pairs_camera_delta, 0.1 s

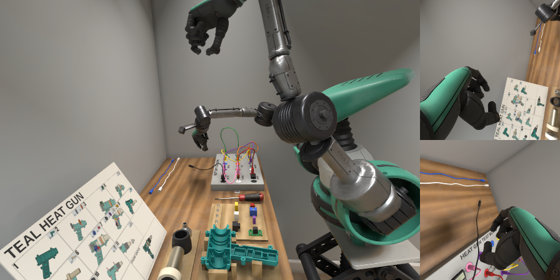R -33 47 1200, 30 86 40, -46 -24 86, 13, tips 18 27 106, 17 66 108, 7 44 75, -10 40 66, -22 39 60. L -21 -203 603, -32 94 9, 67 29 -69, 13, tips 17 -27 107, 17 -66 107, 6 -44 75, -10 -40 66, -21 -39 59. Base. Camera 536, -5 -96 -27

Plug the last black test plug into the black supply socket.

R: position x=-11 y=-5 z=+15 rotation rx=-1.8 ry=+7.0 rz=+7.0 grip=+1 index index_x=+0 index_y=+0 index_z=+0 middle middle_x=+0 middle_y=+0 middle_z=+0 ring ring_x=+0 ring_y=+0 ring_z=+0 little little_x=+1 little_y=+0 little_z=+0 | L: position x=+0 y=+0 z=+0 grip=-1 thumb thumb_x=+0 thumb_y=+0 thumb_z=+0 index index_x=+0 index_y=+0 index_z=+0 middle middle_x=-1 middle_y=+0 middle_z=+0 ring ring_x=+0 ring_y=+0 ring_z=+0 little little_x=+0 little_y=+0 little_z=+0 | base forward=+0 left=+0 turn_left=+0.0
